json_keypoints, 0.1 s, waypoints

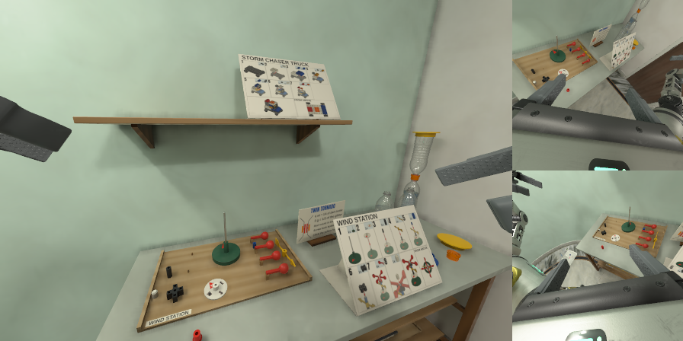R 201 -256 542, 67 54 -51, 61 -79 -4, 110. L 353 119 577, 40 -71 -58, -78 -59 18, 110. Base. Head -18 14. Camera 128 -29 592, 92 -30 -25, -31 -95 0
{"right": {"points": [120.4, -320.4, 602.8, 161.5, -204.0, 544.5, 240.4, -307.2, 539.2]}, "left": {"points": [305.0, 204.2, 646.4, 302.2, 80.5, 588.8, 404.0, 157.6, 564.9]}, "base": [0.0, 0.0, 0.000], "head": [-0.317, 0.251]}

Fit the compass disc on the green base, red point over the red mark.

{"right": {"points": [121.0, -320.5, 602.9, 162.0, -204.0, 544.6, 241.0, -307.2, 539.1]}, "left": {"points": [305.4, 204.2, 646.9, 302.4, 80.5, 589.3, 404.3, 157.6, 565.3]}, "base": [29.6, 0.0, 0.000]}
